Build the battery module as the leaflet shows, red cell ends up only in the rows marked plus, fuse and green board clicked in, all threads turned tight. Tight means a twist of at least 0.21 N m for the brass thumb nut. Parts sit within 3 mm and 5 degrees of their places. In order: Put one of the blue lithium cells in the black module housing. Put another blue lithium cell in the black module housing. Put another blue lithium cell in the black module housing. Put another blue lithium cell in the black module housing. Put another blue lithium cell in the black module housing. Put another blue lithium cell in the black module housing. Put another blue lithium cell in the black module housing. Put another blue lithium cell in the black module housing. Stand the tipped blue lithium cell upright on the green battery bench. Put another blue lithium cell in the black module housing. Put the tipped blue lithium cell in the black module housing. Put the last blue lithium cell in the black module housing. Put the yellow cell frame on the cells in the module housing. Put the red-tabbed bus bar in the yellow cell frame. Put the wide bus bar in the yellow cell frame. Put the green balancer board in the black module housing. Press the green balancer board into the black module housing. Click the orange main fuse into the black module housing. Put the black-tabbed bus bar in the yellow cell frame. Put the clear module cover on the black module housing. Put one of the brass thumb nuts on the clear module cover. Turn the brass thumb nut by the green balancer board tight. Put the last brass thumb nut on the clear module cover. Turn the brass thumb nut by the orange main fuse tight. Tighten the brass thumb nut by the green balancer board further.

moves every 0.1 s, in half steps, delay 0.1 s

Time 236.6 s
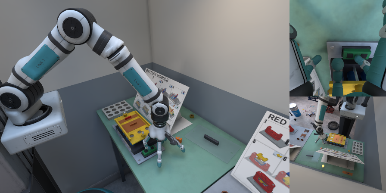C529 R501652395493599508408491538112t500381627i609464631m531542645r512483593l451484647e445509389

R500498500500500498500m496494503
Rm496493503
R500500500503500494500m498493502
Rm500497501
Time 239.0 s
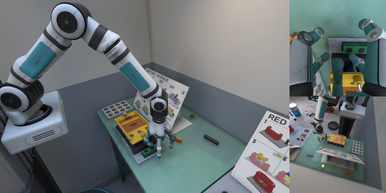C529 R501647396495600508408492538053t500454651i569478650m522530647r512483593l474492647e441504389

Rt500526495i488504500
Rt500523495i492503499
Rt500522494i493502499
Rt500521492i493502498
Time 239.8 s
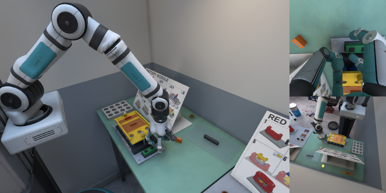C529 R505646397497599510413493549028t500508634i548484647m522530647r512483593l475492647e442505389

R553498514506554497500
R554500518506556497500
R552502520506556497500
R548502523508558499500
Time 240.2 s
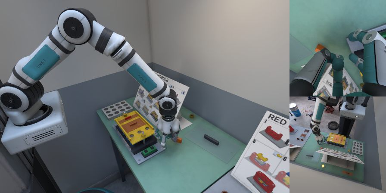C529 R516646400503599513436492576028t500509633i547485647m522530647r512483593l475492647e444508389

R540504524510556499500
R536504526510554499500
R530504523510548499500
R524502517508536499500
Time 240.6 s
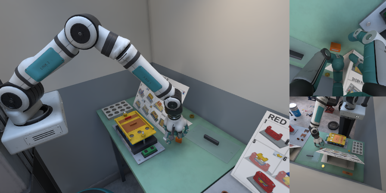C529 R525647405510598518472486595028t500509633i547485647m522530647r512483593l475492647e447512391

R513502509504522500500
R504500504502510500500
hold
hold
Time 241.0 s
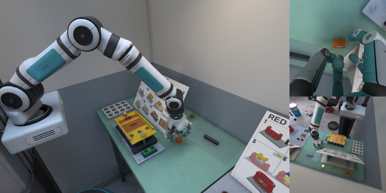C529 R528648407512597519486483598028t500509633i547485647m522530647r512483593l475492647e448514391

hold
hold
R500510498500502500500
R500522498500504500500
R498528500
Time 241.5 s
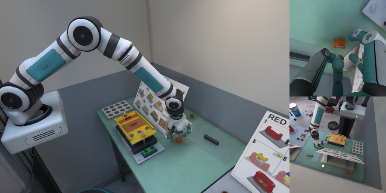C529 R528649407512597519487483598028t500509633i547485647m522530647r512483593l475492647e449516391

R498528500
R498522500
R498514498
R498506500
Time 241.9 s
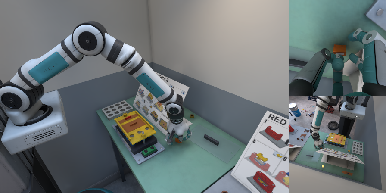C529 R528655407512597519488483598028t500509633i547485647m522530647r512483593l475492647e451519391

hold
hold
hold
Rm494492501l508503500
hold
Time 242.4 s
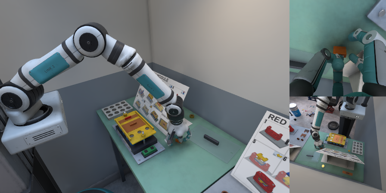C529 R528656407512597519488483598028t500509633i547485647m521530647r512483593l475492647e451519392

Rm494491500l508503500
Rl507502499
Rm496495498l508502498
Rm494493497l511503497
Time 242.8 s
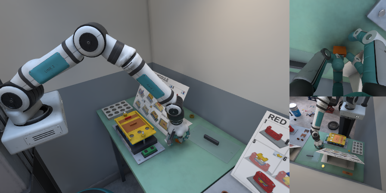C529 R528656407512597519488483598022t500509633i547485647m517522648r512483593l483494648e451519392

Rm492491495l511504497
Rm489489493l512506495
Rm487488492l513508493
Rm486488492l513510492
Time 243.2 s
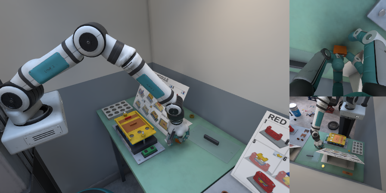C529 R528655407513597519488483598022t500509633i547485647m517521647r512483593l485493649e451519392

hold
hold
R494480501500504500500
R487458507500508502500
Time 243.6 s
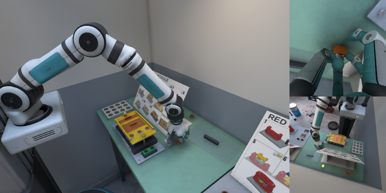C529 R528654407512597519489483598022t500509633i547485647m516522647r512484593l484493649e451518392

R474436521500520504500
R456428536499534506500
R442432550497546508500
R433444561497554510500
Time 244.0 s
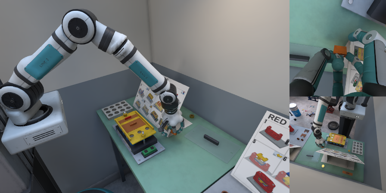C529 R520641414513598515513484598022t500509633i547485647m516522647r512484593l484493649e442505396

R425456567497556508500
R421464566495556508500
R417470564495556506500
R415474562497554506500
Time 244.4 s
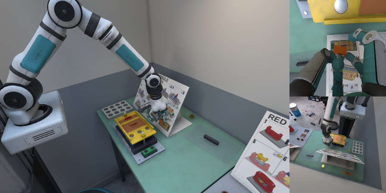C529 R503633429513599506552488585022t500509633i547485647m516522647r512484593l484493649e430495405

R415476562498554504500
R415478562498554502500
R413480561498554502500
R411484561498554502500
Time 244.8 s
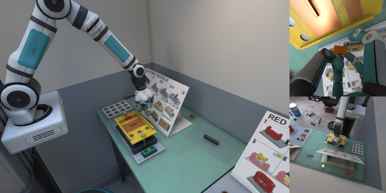C529 R485628442513599499581490558022t500509633i547485647m516522647r512484593l484493649e418488412

R411490559498556500500
R411496559498556498500
R412508555498556498500
R414520549496556498500
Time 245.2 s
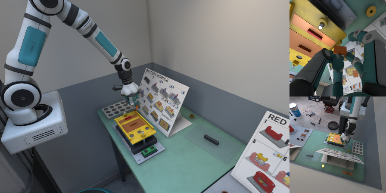C529 R466628456513599492597489521022t500509633i547485647m516522647r512484593l484493649e410486419

R426536533496550496500
R440548518498544496500
R452566501498544496500
R459576490497544494500
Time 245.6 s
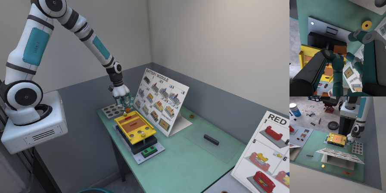C529 R453636461512598486599487491022t500509633i547485647m516522647r512484593l484493649e408489426

R467568485499534494500
R477548486500524496500
R489524491500512498500
hold
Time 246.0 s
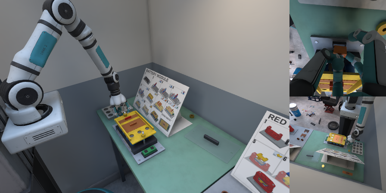C529 R447650458512597481593482469022t500509633i547485647m516522647r512484593l484493649e412497435

R500498498
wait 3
R500498496
hold
R500496496
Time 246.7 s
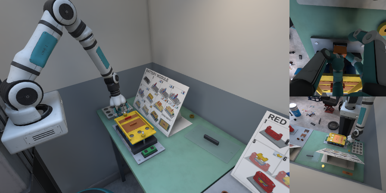C529 R447650458512597481593483469022t500509633i547485647m516522647r512484593l484493649e412497435

hold
hold
hold
R500502496498496502500
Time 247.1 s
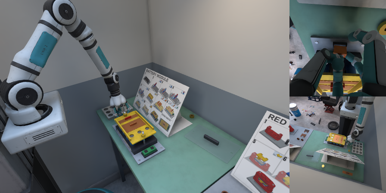C529 R448649458512597481593483469022t500509633i547485647m516522647r512484593l484493649e412497435

R503504494496490504500
R503504494498492504500
R498504496
R498504496
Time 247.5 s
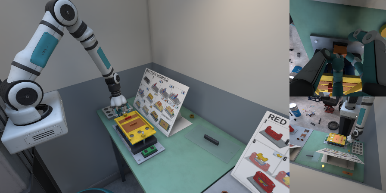C529 R448650458511597480595484473022t500509633i547485647m516522647r512484593l484493649e413498436

R498506498
R498510498
R496516498
R494522497
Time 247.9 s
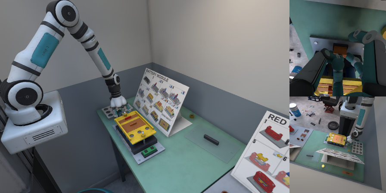C529 R448652458511597479595484473022t500509633i547485647m515523647r512484593l484494649e413499437

R494526495m500495499l504503496
R494522495t500503498m502491499
Rm501487497l504503496
Rt500500503m498484496l507504495
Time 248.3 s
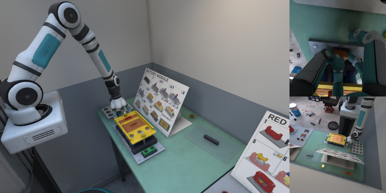C529 R447655458511597480595483473026t500512630i547485647m518524648r513484592l484495647e414501438

R499508494m496483494l509504495
Rm500492497l495499499
Rt500497505m502496497l492498500
Rt500496506m504500498l492499500
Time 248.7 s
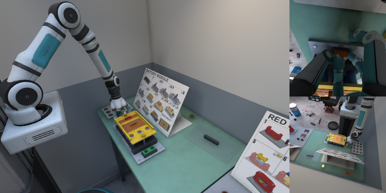C529 R447655458512597480595483473026t500513630i547485647m519523648r512484593l483495646e414501438

Rt500494506m505504498l490498501
Rt500491508m503507500l496499501
Rt500489509m500507502l499499501
Rt500487509m498502502l502500500
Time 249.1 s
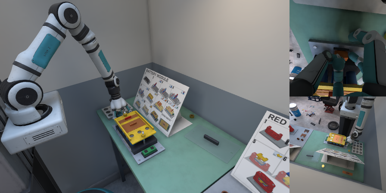C529 R447655458511597480595483473031t500513630i547485647m524528647r512484594l474493647e414501438

Rt500488507m497499501l502500500
Rt500489506
Rt500491505
Rt500494505
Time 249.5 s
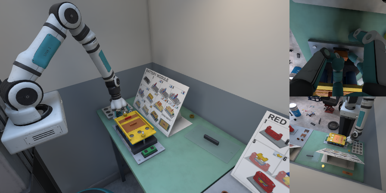C529 R447655458511597480595484473027t500510628i547485647m521527648r512483593l476493647e415501438

Rt500497506
Rt500499509
R498500498t500504506
R498484498t500506503
